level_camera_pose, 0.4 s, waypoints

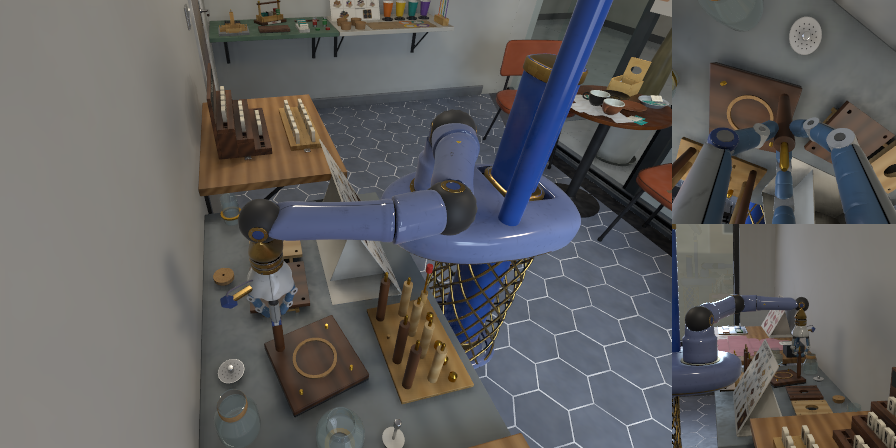R -116 659 492, 1 100 0, -23 0 97, 15, tips 0 -15 146, 14 8 146, -14 8 146. Base. Camera 815, 1 64 77, 100 -2 0
R471665373501600500477500597015t500500500i500500500m500500500 B500500500

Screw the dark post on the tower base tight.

R471665373501600500564499576000t500520489i472485481m526485482
